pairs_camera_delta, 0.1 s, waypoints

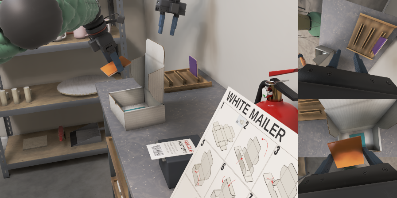R -116 -119 1314, 38 79 48, 41 32 -85, 90. L 70 -270 1538, -17 96 23, 93 8 37, 40. Base. Camera 1331, -7 -93 -36

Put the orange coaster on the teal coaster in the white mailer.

R: position x=+66 y=+65 z=-10 rotation rx=-8.7 ry=-2.0 rz=+19.2 grip=-10 | L: position x=+112 y=+20 z=+67 rotation rx=+6.5 ry=+11.3 rz=-10.7 | base forward=+0 left=+0 turn_left=+0.0
